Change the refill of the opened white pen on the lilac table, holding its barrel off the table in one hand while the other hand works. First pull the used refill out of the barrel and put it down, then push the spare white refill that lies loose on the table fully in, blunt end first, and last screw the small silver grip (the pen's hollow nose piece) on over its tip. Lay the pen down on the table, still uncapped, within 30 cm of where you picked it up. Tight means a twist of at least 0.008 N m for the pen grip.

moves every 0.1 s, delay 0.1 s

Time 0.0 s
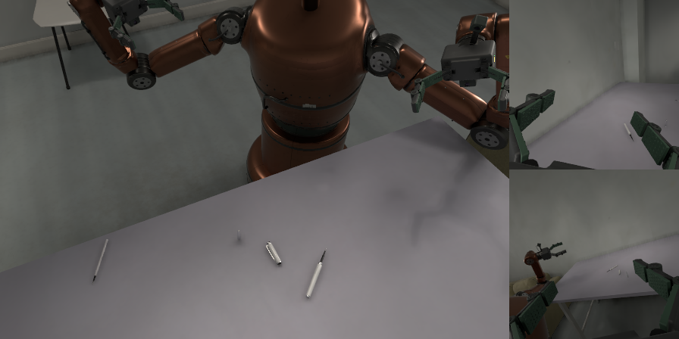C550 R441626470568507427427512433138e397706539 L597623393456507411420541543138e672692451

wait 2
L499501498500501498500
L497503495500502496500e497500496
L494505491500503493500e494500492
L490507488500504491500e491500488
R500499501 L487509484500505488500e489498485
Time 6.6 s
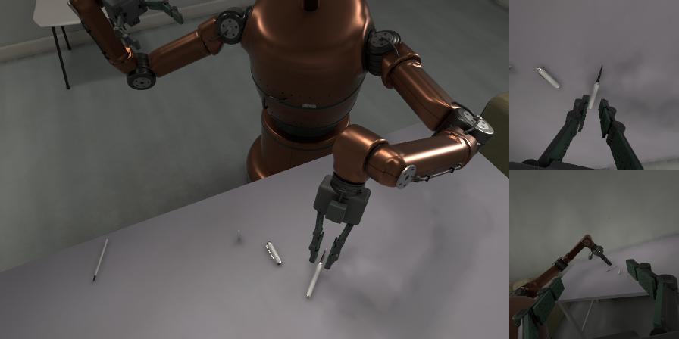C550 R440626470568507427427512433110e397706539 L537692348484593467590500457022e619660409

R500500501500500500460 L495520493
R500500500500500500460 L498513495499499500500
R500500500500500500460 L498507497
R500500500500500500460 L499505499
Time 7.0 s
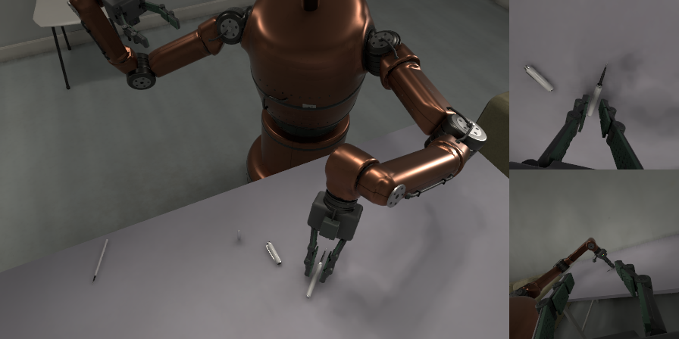C550 R440626470568507427427512433074e397706539 L535699345485593466591500458022e618662408

R501499501500500500460
hold
hold
hold
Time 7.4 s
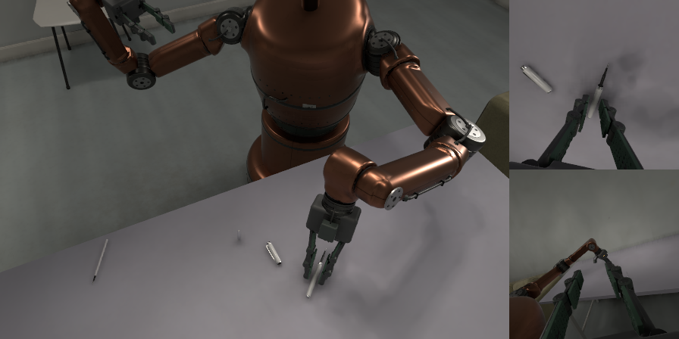C550 R441626470568507427427512433038e397706539 L535700345485593466591500458022e617663408

R500500500
hold
L501501500
L500502500
hold
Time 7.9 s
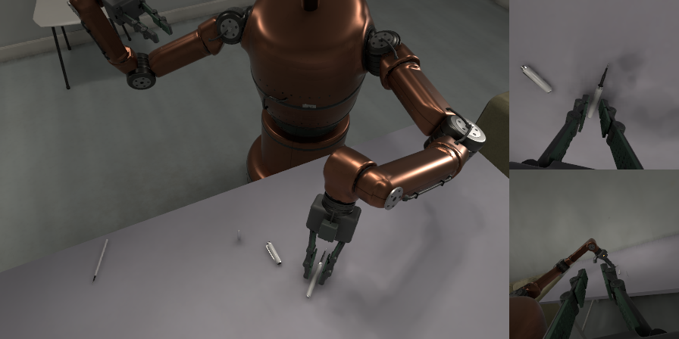C550 R441626470568507427427512433029e397706539 L535701345485593466591500458022e618663408

hold
L500500499500500500478
hold
L500500498
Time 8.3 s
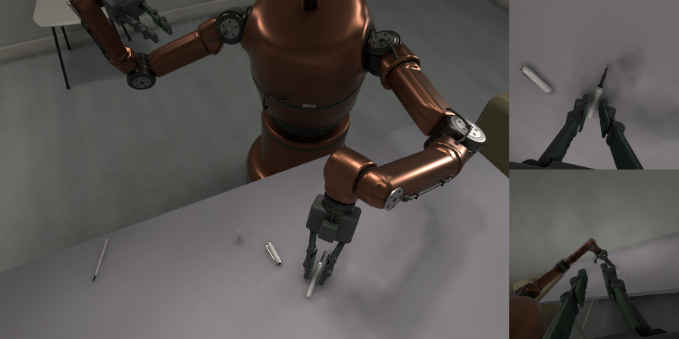C550 R441626470568507427427512433029e397706539 L535701344485593466591500458016e617663408

hold
hold
hold
L500499501
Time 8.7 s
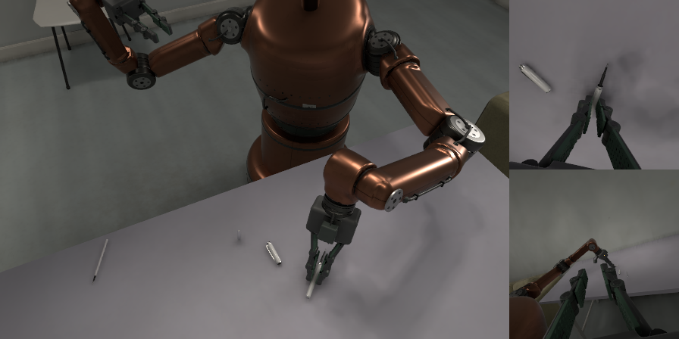C550 R441626470568507427427512433029e397706539 L535701344485593466591500458010e617663408

hold
hold
hold
L500493500
R501500500 L500486500
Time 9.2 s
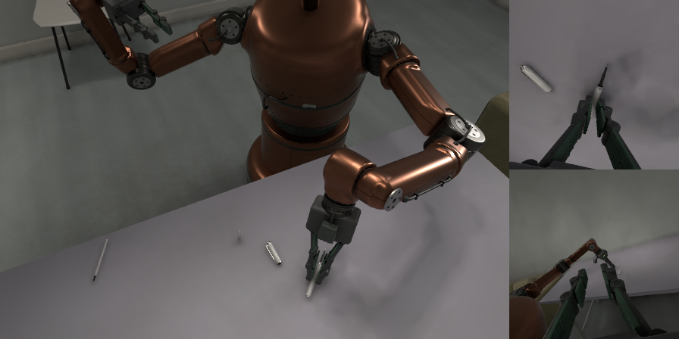C550 R441626470568507427427512433029e397706539 L535701344485593466591500458010e617663408

R505502496502500500500 L500472501500500501500
R512505490506499499500 L499463503500501501500
R523510480512498498500 L496459510499503505500
R533515473517498498500 L492462519499505508500
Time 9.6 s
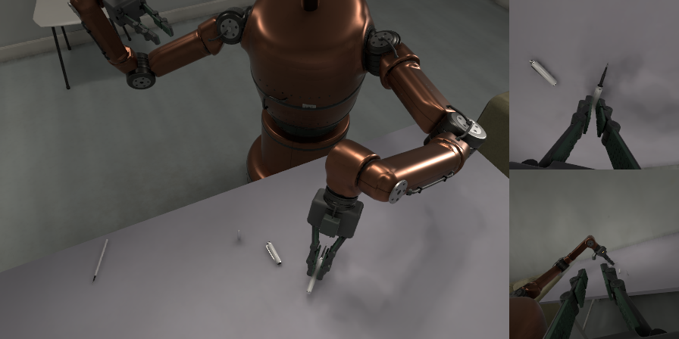C550 R443627468569510428427516433029e396704539 L534691345483593466591501458010e616658408

R539518467521498498500 L487469530498508513500
R542519465522499498500 L484473538498510516500
R542520463523499497500e490462485 L481477543497511519500
R542521463523500497500e492461480 L481477544497512520500e530518510
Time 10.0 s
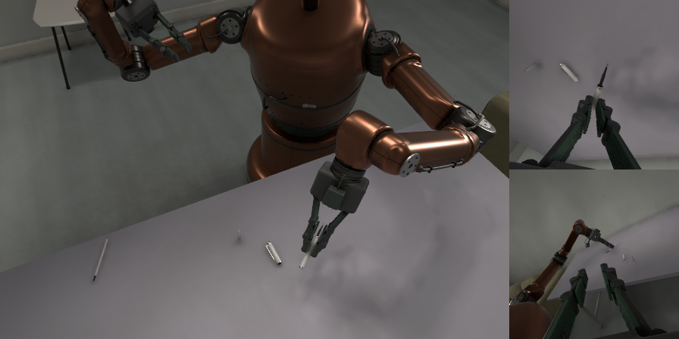C550 R456634456571526434430534437029e392692536 L529680355466588465585513449010e625659411

R542520463523501498500e494458473 L481477545497512520500
R542520463523502499500 L480477545497512520500
R542519463523503499500 L480476545496512520500
R542519464523503499500 L480476545496512520500
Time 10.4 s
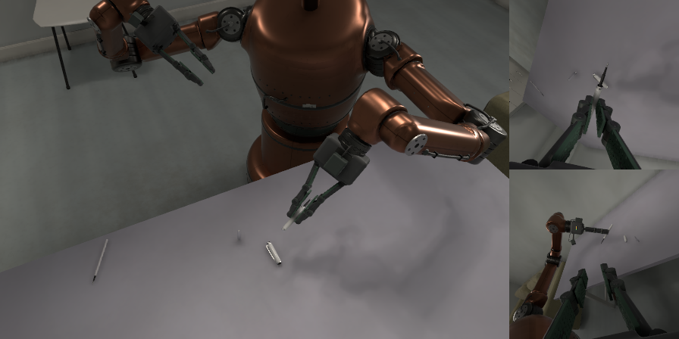C550 R472641443571542444430552450029e391677525 L522672371442575468572529437010e634665414

R541520463522504500500 L481476545495512521500
R542520463522504501500 L480476545495511521500
R542520463522505501500e524479437 L481477545495511521500
R542518464522506501500 L481476544495510520500
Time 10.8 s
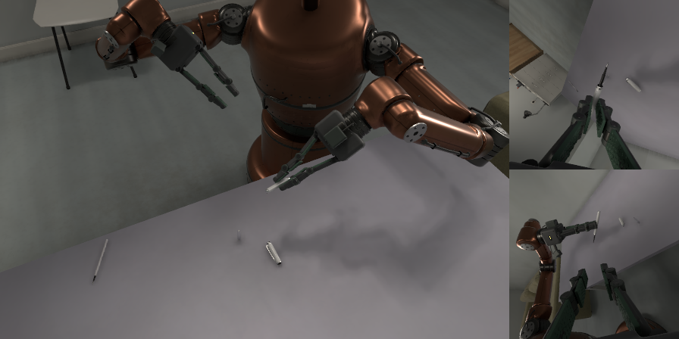C550 R486649430569556455429563470029e396666505 L515663387422556473554540426010e641673418

R539518467520506502500 L484479539495509518500
R535515471517506503500 L486482532496508515500
R525511480512504502500 L491488521497505510500
R515506488507503501500 L495494511499503505500
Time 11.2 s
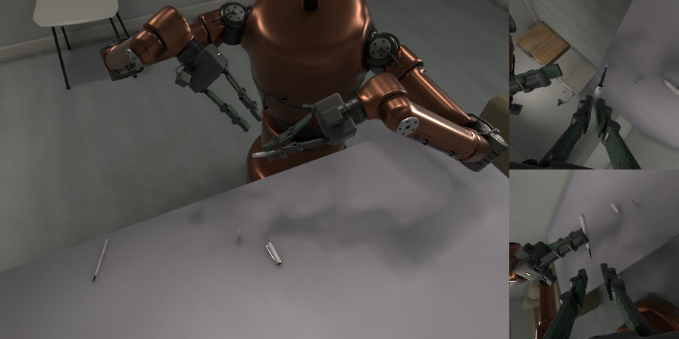C550 R499655418565568466426566491029e406661487 L509656400409537479537545419010e642680420

R505502495 L498498504
hold
L500500501
hold
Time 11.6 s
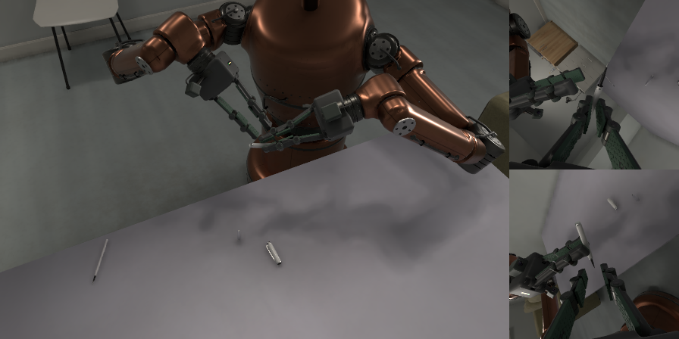C550 R502656416564570468425566495029e408660485 L509656402408534480534546418010e642681420

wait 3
R500499501
hold
hold
R503503499500500500488
R507506497
R513512494501500499500
